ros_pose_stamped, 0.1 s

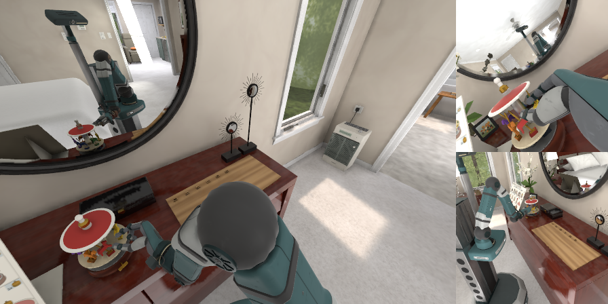R 272 507 153, -18 98 -13, 97 19 13, 6, tips 15 32 125, 16 61 125, 6 44 74. Base. Camera 27 173 675, 80 0 -60, 0 -100 0
pose: {position: {x: 0.2718, y: 0.5075, z: 0.1526}, orientation: {x: -0.444, y: -0.607, z: -0.454, w: 0.478}}
gripper: {position: 0.0055}
thumb: {thumb_x: 0.0155, thumb_y: 0.0320, thumb_z: 0.1246}
index: {index_x: 0.0159, index_y: 0.0612, index_z: 0.1253}
middle: {middle_x: 0.0064, middle_y: 0.0437, middle_z: 0.0743}
base: {forward: 0.0000, left: 0.0000, turn_left: 0.000}

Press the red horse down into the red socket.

pose: {position: {x: 0.2709, y: 0.5257, z: 0.1488}, orientation: {x: -0.455, y: -0.564, z: -0.438, w: 0.531}}
gripper: {position: 0.0057}
thumb: {thumb_x: 0.0156, thumb_y: 0.0311, thumb_z: 0.1246}
index: {index_x: 0.0159, index_y: 0.0616, index_z: 0.1254}
middle: {middle_x: 0.0064, middle_y: 0.0436, middle_z: 0.0747}
